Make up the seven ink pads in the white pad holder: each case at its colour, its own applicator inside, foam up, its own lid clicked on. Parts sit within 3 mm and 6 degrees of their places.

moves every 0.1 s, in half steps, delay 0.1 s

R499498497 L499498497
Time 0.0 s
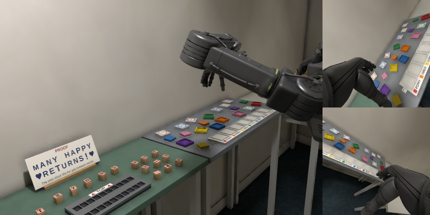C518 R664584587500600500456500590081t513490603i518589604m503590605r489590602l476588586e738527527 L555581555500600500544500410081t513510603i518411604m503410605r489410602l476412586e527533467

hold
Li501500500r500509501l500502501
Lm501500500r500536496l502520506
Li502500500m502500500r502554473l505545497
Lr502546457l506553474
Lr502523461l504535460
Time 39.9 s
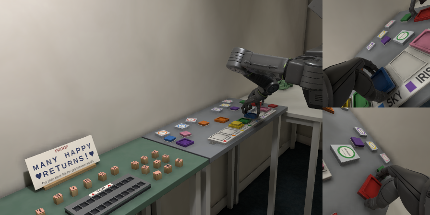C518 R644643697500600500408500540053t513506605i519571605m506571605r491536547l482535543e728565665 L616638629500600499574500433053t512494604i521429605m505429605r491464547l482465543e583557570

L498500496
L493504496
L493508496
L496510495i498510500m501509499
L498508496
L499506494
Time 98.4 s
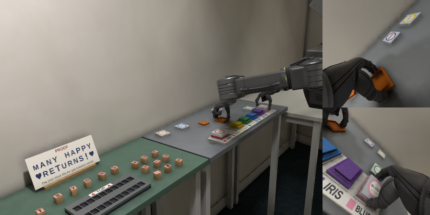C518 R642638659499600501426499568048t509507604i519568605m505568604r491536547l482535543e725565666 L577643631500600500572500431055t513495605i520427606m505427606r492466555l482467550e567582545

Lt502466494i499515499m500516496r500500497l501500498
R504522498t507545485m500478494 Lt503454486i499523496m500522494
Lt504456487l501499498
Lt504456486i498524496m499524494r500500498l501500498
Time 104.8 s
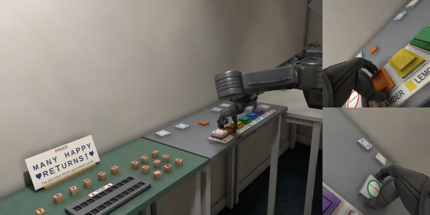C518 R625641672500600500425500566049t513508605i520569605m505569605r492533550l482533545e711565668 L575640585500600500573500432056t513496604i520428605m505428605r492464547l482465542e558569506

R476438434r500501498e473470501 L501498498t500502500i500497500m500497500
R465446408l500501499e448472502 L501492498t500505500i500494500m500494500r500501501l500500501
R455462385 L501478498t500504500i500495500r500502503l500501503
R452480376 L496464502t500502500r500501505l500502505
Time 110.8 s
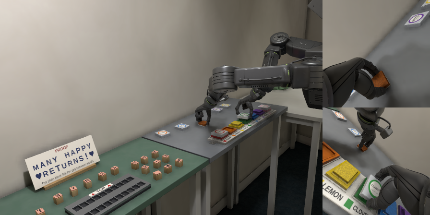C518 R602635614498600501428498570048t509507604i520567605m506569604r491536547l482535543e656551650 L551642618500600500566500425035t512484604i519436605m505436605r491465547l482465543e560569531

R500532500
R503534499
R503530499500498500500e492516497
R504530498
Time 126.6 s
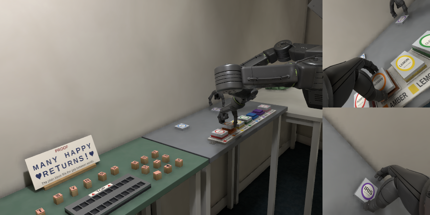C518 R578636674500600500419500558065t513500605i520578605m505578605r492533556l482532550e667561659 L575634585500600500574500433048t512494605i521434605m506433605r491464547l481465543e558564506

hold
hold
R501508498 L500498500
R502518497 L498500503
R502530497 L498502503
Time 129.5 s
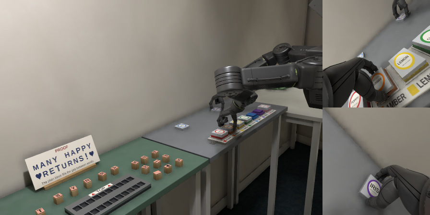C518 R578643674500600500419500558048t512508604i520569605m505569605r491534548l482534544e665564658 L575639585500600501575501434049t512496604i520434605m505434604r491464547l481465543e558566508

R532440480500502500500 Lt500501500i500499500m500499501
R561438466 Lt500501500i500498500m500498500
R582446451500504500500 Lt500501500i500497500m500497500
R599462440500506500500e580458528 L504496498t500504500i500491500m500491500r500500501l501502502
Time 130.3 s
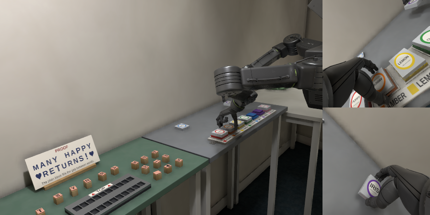C518 R599631661499600501421499561048t512508604i520569605m505569605r491534548l482534544e685553665 L575637585500600500575500434066t512501604i521422605m505423605r491466551l482466546e558565507

R613500433498506499500 L442464527500502500500r501502503l500500501e501470496
R613500433498506499500e579522514 L413474541500504500500e501474503
R609502435498506499500 L396486549r500499502l501501503e500482512
R598506442498506499500 L389494554502504501500e499488523
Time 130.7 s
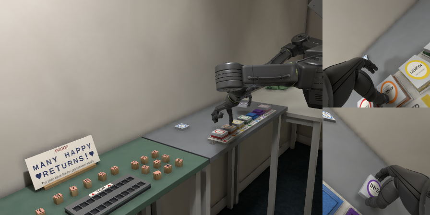C518 R616631651499600501423499564048t512508604i520569605m505569605r491534548l482534544e698555668 L566632589501600499574499433065t512500604i520422605m505422605r492467554l482467548e558561507

R579510451499506497500 L385496556502504501500
R555518467499506497500 L383496555
R532522480 L381498554502504501500
R515518491 L380498556501504503500
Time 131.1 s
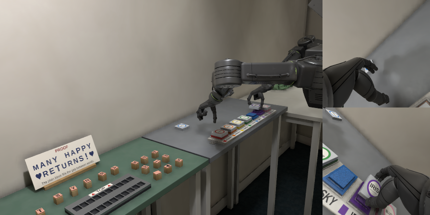C518 R628632645500600500425499566048t512508604i520569605m505569605r491534548l482534544e703558668 L548631598501600499573499432065t512500604i520422605m505422605r492466555l482467550e558560512

L383500555501504503500e503506562
L391506553501504503500e505512565
L404512545503504502500e506514564
L428520534503504502500e506522554
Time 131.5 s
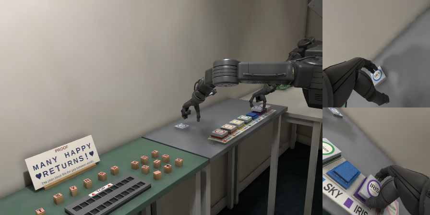C518 R629634644500600500425500567048t512508604i520569605m505569605r491534548l482534544e703559668 L530632606501600499571499430065t512500604i520422605m505422605r492466555l482467550e558561521

L453526522
R501500498 L476524511501502503500
hold
hold
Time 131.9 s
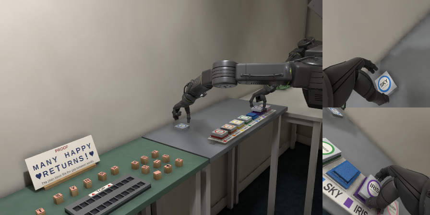C518 R629634644500600500425500567048t512508604i520569605m505569605r491534548l482534544e703559668 L522636610500600500570500429065t512500604i520422605m505422605r492466555l482467550e559564526

hold
hold
R499502497500502500500 L502508497
R499506497500504500500 L502518497
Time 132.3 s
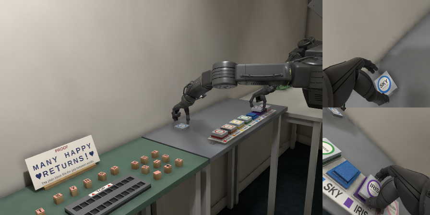C518 R629634644500600500425500567048t512508604i520569605m505569605r491534548l482534544e703559668 L522636610500600500570500429065t512500604i520422605m505422605r492466555l482467550e559564526

R499512497 L502532497
R499518497 L502538497t500496500i500504500m500503500
R501522498500502500500 L504536498t500494500i500506500m500505500
R501526498t503545484r500501499l500501499 L503526499t500494500m500505500
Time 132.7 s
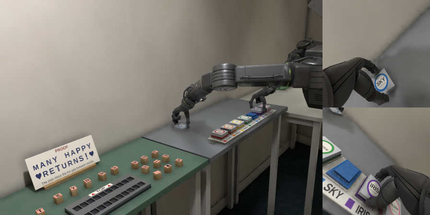C518 R629637644500600500427500568048t512508604i520569605m505569605r491534548l482534544e702560668 L522642610500600500570500429060t512497604i520425605m505424605r492466555l482467550e559567527

R502526497500502500500 L503516499t500494500i500506500m500505500
R504530498500502500500 Lt500494500i500506500m500505500
L500504500t500499500i500502500m500505500
R503526499 Lt501492500i500504500m500503500
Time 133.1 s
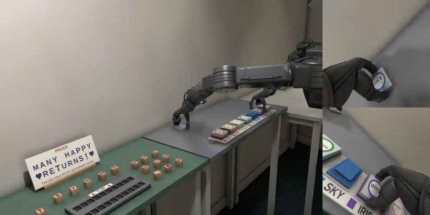C518 R629638644499600501427499569048t510508604i519568605m504569604r491535547l482535543e701562668 L522643610500600500570500429052t512494604i520429605m505429605r492466555l482467550e559568528

Lt502474496i499512499m500510498r500500498l500499499
Lt504458489i499520497m500518496l500500498
Lt504455485i498523496m499521494r500500497
Lt504455484i498525495m499523494l501500498
R504520498t505536491i499482497m500484497r500501500 L500500500r500500498l501499498
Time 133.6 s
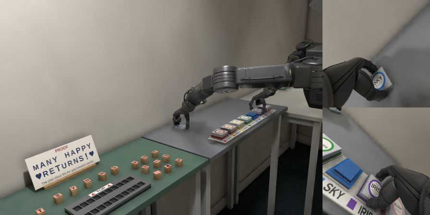C518 R628639644499600501428499569048t510507604i519568605m504568604r491535547l482535543e701562668 L522643610500600500570500429048t513491604i520430605m505430605r492466552l482467547e559568528

R504510498t501513500i500494500m500494500 L502488501r500500498
R504498498t500499500i500501500m500500501r500499500 L504474501r500500498l500500498
R504494498t500499500i500501500m500501500r500499500 L518452505
Rt500499500i500502500m500502500 L539436506m500523493r500500498l500500498
Rt500499500i500502500m500502500 L572434511e498458492
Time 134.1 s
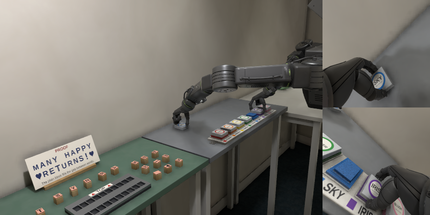C518 R628639644500600500428500569053t510504604i520570605m505570604r492535547l482535543e701562668 L523640610500600500570500429048t513491604i520430605m505430605r492466550l482467545e559565526

Rt501495499i500505500m500505500r500500501l500500501 L599442517500498500500e501458498
Rt502492499i500510500m500511500l501498502 L620462521r499499498l500499499e503466509
R500494500t502489500i500512501m500515501r500499505l500499504 L632480524
R500480500t502493501m501511501r500499504l500499503e498482499 L638492526
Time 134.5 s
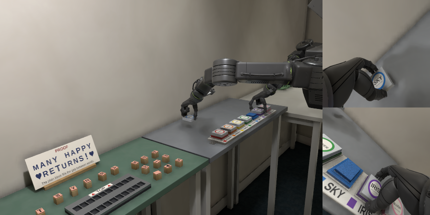C518 R629638644500600500427500569066t511499603i520577605m505578604r492535548l482534544e701562668 L538631613500600500571500429048t513491604i520430605m506430605r492466548l482466544e559560526

R503462499t501497501m501504501 L640496527501498498500
R506440502500496500500t501501500m501498500r500500502l500500503 L641498525
R511422505500492500500t500499500i500501500m500499500 L639498524500498500500
R518410512500486500500t500499500r500500502 L639500524500498500500e520500565
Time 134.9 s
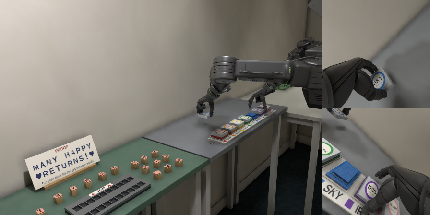C518 R629630644500600500426500568078t513494604i520584606m506584605r492534553l482533548e705557668 L562631618500600500572500430048t513491604i520430605m506430605r491465548l482465544e560560532

R528406519500484500500m500501500r500500502 L638500526
R539412525500482500500m500501500l501500501 L638500526498498499500
R549418532500480500500r500500502 L638498526e539494587
R558432540500480500500 L641498525500498500500e553468599
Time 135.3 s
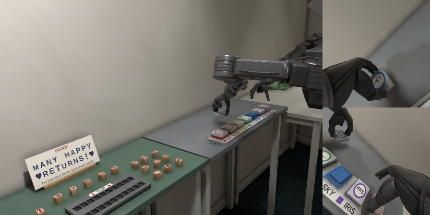C518 R633618647500600500421500562080t512493604i520585606m505585605r492534555l482533549e719552666 L580631622500600500572500431048t513491604i520430605m506430605r491465548l482465544e564560544

R564446544500480500500 L639498524501498498500e565458605
R561462542500482500500 L635500524e572466602
R550478533500484500500 L627500521500498500500e578470596
R530488520 L611504517500498500500e572476580
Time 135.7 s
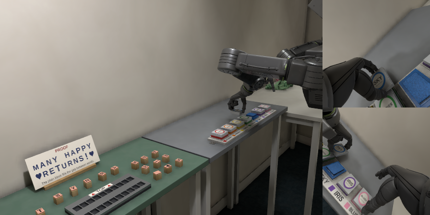C518 R644610655500600500415500552080t512493604i520585606m505585605r492533556l482533550e737556661 L604631627500600500573500432048t513491604i520430605m506430605r491465548l482465544e575554560

R513494509502494501500 L589508513e566482567
L557516508500498500500e547492545
L531520504
L514516500
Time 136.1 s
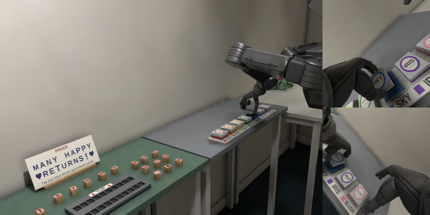C518 R645609656500600500413500550080t512493604i520585606m505585605r492533556l482533550e740558660 L615632629500600500574500433048t513491604i520430605m506430605r491465548l482465544e583552569

hold
hold
hold
L499500497
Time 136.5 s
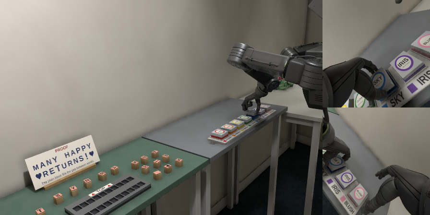C518 R645609656500600500413500550080t512493604i520585606m505585605r492533556l482533550e740558660 L616634629500600500574500433048t513491604i520430605m506430605r491465548l482465544e584553570

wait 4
R501498496 L498498496
hold
hold
hold
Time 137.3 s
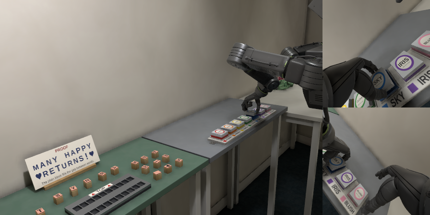C518 R645609656500600500413500550080t512493604i520585606m505585605r492533556l482533550e740558660 L616634629500600500574500433048t513491604i520430605m506430605r491465548l482465544e584553569

hold
L501502496500498500500
L499506497500496500500
L499512497
L501518498500496500500e496528502
L502524497e493538500
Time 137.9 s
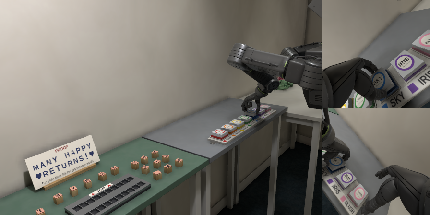C518 R645609656500600500413500550080t512493604i520585606m505585605r492533556l482533550e740558660 L616635629500600500575500434048t513491604i520430605m506430605r491465548l482465544e584554570

L502526497e494540501
L501528496500498500500e496534499
L501530496
L501530496
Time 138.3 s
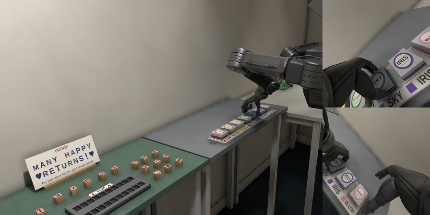C518 R646609656500600501413499550080t512493604i520585606m505585605r492533556l482533550e740558660 L616638629499600500576501435048t512491604i520430605m506430605r491465548l482465544e583559570

L501526496498498499500
R498500499
L501524496
hold
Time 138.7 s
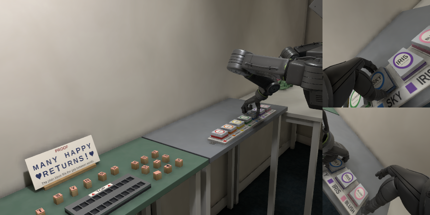C518 R646609656500600501413499550080t512493604i520585606m505585605r492533556l482533550e740558660 L616638629499600501576501435048t512491604i520430605m506430604r491465548l482465544e583560570

hold
L501510496t504464491i499518498m499517497r500499500
L501498496t501487499i500506500m500506500
L501496496t500501500i500499500m500500501r500501500
Lt500501500m500499500r500501500
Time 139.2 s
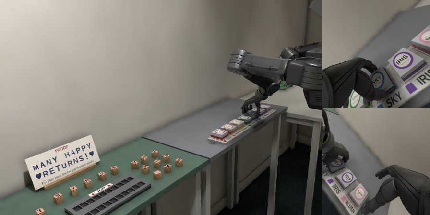C518 R645609656500600500413500550080t512493604i520585606m505585605r492533556l482533550e740558660 L616638629499600500576500435051t512493604i520429605m506429605r491465548l482465544e583559570

Lt500501500i500498500m500499500
Lt500501500i500498500m500498500
L501496496t500505499i500495500m500495500r500500501l500500501e500488500
L501492496t501510499i500490500m499488500l500500502e505482503
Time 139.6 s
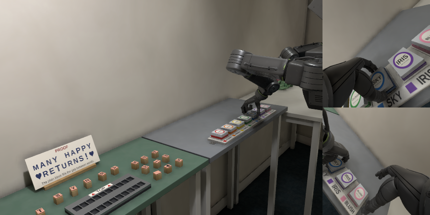C518 R645609656500600500413500550080t512493604i520585606m505585605r492533556l482533550e740558660 L616638629500600500576500435055t512494604i520427605m506427605r491466548l482465544e583559570

L499480497t501512500i500487500m499485500r500499504l500501502e503470499
L499462494t501508500i500491500m499490500r500500504l501502503e507456500
L493438488500502500500i500498500m500498500l501502503e507424490
L484416477500506500500t500502500i499500500m500501500e497402472
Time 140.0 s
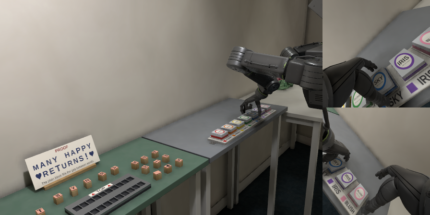C518 R645609656500600500413500550080t512493604i520585606m505585605r492533556l482533550e740558660 L616635629500600500576500435080t512506604i520414605m505413605r492466552l482467546e584553569

L468404458500508500500r500500502e478400445
L453402441500508500500i500499500l500500502e460410419
L439410422500510500500r500500502e446424396
L429422411500510500500r500500502e440438380
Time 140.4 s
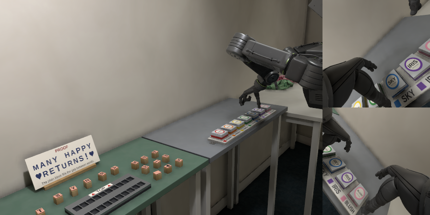C518 R646609656500600500413500550080t512493604i520585606m505585605r492533556l482533550e740558660 L611621623500600500574500433081t512508604i520414605m505414605r492466554l482468549e579538559

L421438401500510500500e439452367
L417452396500510500500e441466356
L415466392498510499500e445482347
L412478390498510499500e452496340
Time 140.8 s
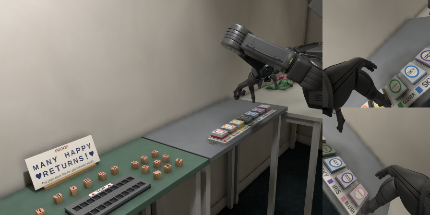C518 R645609656500600500413500550080t512493604i520585606m505585605r492533556l482533550e740558660 L599611608500600501570501429081t512508604i520414605m505414605r492466555l482468550e570531537

L410488389498510499500
L411494387500510500500e463544323
L413498388500512500500e472568315
L414500389500510500500e486592309
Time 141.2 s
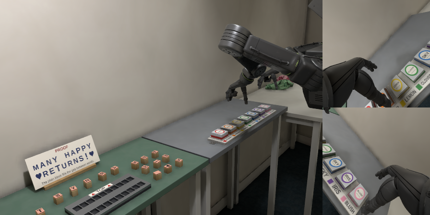C518 R645609656500600500413500550080t512493604i520585606m505585605r492533556l482533550e740558660 L585609591500600501566500425081t512508604i520414605m505414605r492466555l482468550e563536510

L419502397499510502500e503598323
L429502408499510502500e518592344
L443500427499510502500e525576380
L457500446499508502500
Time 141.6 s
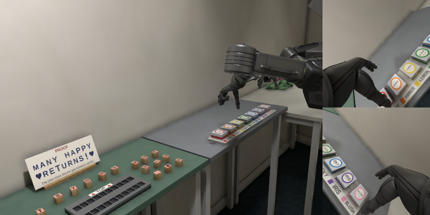C518 R645609656500600500413500550080t512493604i520585606m505585605r492533556l482533550e740558660 L572609575500600501561500421081t512508604i520414605m505414605r492466555l482468550e565550484

L474500466
L488500482
hold
hold
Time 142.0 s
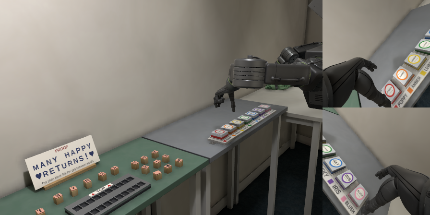C518 R645609656500600500413500550080t512493604i520585606m505585605r492533556l482533550e740558660 L568609571500600500559500419081t512508604i520414605m505414605r492466555l482468550e567554478

hold
hold
hold
hold
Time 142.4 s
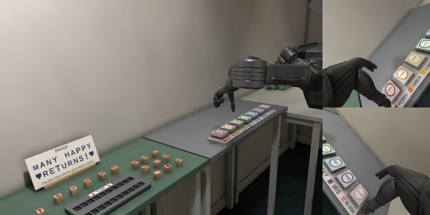C518 R645609656500600500413500550080t512493604i520585606m505585605r492533556l482533550e740558660 L568609570500600500559500419081t512508604i520414605m505414605r492466555l482468550e567554478

L503498499
hold
hold
hold
